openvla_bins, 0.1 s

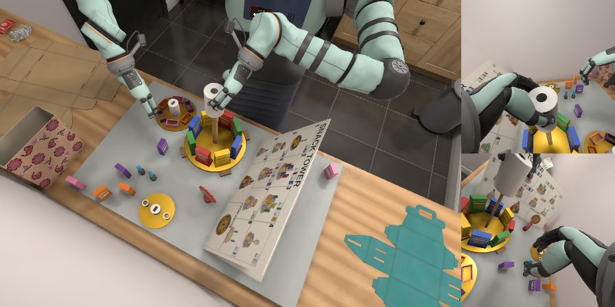R -228 -130 702, -4 43 90, 55 76 -34, 36, tips 12 16 105, 20 64 105, 6 64 106. L -42 -149 664, -61 29 74, 12 -89 44, 44, tips 13 -7 105, 20 -64 105, 5 -64 105. Base. Camera 825, 4 -43 -90

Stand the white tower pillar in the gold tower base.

128 128 128 128 128 128 114 128 128 128 128 128 128 128 128 128 128 129 131 128 128 128 93 128 128 128 128 128 128 128 128 128 128 128 128
